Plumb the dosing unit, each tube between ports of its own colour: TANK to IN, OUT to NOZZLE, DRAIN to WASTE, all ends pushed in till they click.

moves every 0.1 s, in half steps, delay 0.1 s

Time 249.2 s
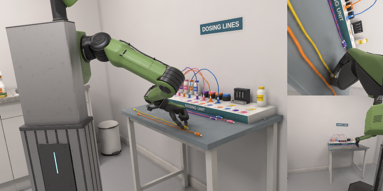C512 R541602541532580449586498551001t514535624i516559625m507544569r490540561e524535487

R500500500500500500500
R502480501500500494500m500500497r500501497
R506454502503500487500
R525440514517508478500t502511496i501489496m500500497r500501497
R550438525534516471500t502506498i501493498m500500497r500501498
R567444535543518469500
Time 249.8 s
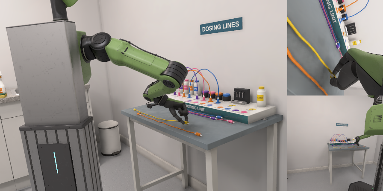C512 R545593543539580454587485548001t514535624i516559625m507544565r490541557e530525492

R572452539548518470500t502507498i501493498m500501499r500502499
R576464538552518474500r500501500
R582472534554518475500
R588480527554520478500
R593484521554522484500
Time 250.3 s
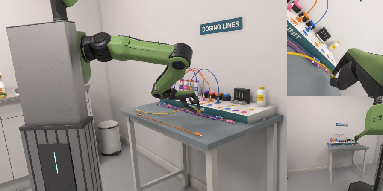C512 R565584554554583483584449518002t514534624i516559625m507545564r490543556e537511502

R597488514553524485500t502509498i501492498
R600486511554526487500t502510497i501490497
R598482506555528489500t502512496i502489496m500500499
R595482507553528491500t502514496i502487495
R593482507553528494500t502515495i502486495
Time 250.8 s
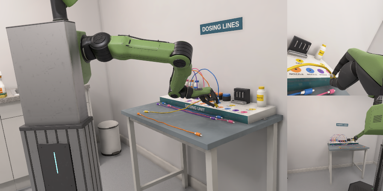C512 R591580558562578508576442472002t514535624i517558625m507545563r490543556e537514503

R591482506555528495500t503517494i502484494r500500499
R591484506555528498500i502485494
R592488504554526499500
R594494500555524501500
R593502494557522502500
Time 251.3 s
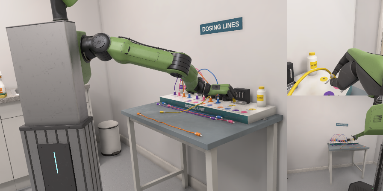C512 R615576560568568527563464432002t514535624i516558625m507545563r490543555e534526506

R586512487553520504500
R574524485547516507500
R552538492532508509500
R530546505515500513500
R511534509505496510500
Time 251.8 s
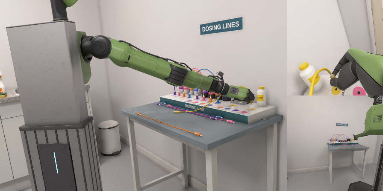C512 R634582558569559542554497416002t514535624i516558625m507545563r490543555e531535518

R502514507
Rt504514495i502487495
Rt503509498i501492498
Rt503507498i501494498
R499504502504504501500r500500501
